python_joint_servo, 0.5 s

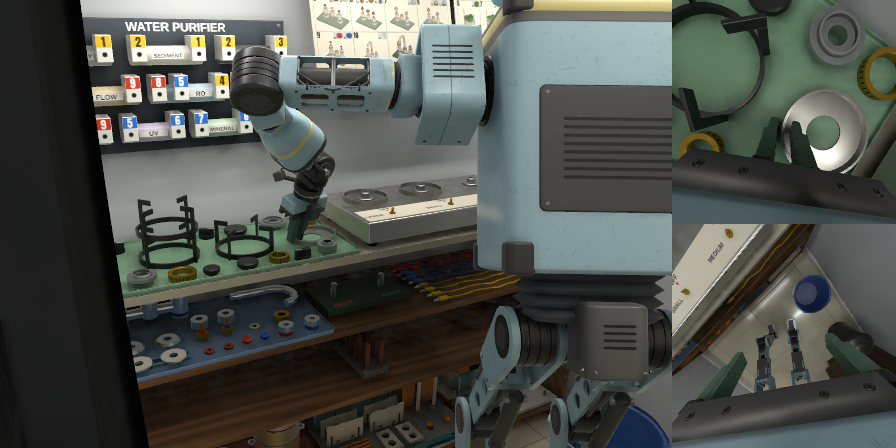R joints 111 30 -73 133 -79 103 -76, 310 -97 1053, 0 0 -100, 0 -100 0, 110. L joints 75 100 -95 122 -135 50 -86, 293 548 805, 22 25 -94, 75 -66 0, 18. Torso joints 448. Base. Camera -1009 421 1287, 95 2 -33, 2 -100 1
right.servo_j([1.931, 0.524, -1.272, 2.321, -1.385, 1.794, -1.326])
right.gripper.move(0.110)
left.servo_j([1.302, 1.742, -1.665, 2.133, -2.363, 0.878, -1.507])
left.gripper.move(0.018)
torso.move(0.448)
base.move(0.000, 0.000, 0.000)

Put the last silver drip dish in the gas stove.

left.servo_j([1.296, 1.737, -1.670, 2.127, -2.374, 0.870, -1.497])
left.gripper.move(0.000)
